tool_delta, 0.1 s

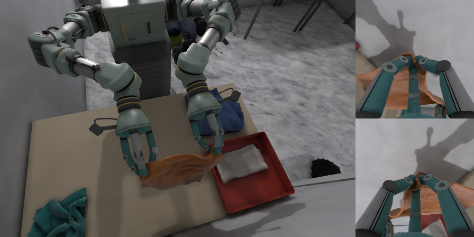R -62 439 75, 28 25 -93, -6 97 24, 1, tips 0 -4 147, 7 9 148, -7 7 148. L 120 437 129, 28 24 -93, 7 -97 -23, 0, tips 0 8 147, 5 -6 147, -5 -7 147. Base. Camera 897, 4 90 44, 100 -5 0

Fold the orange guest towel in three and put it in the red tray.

R501500500500500500539t500529479i468477469m532478470 L499500500500500500537t500473481i468522469m531521470 B500553501
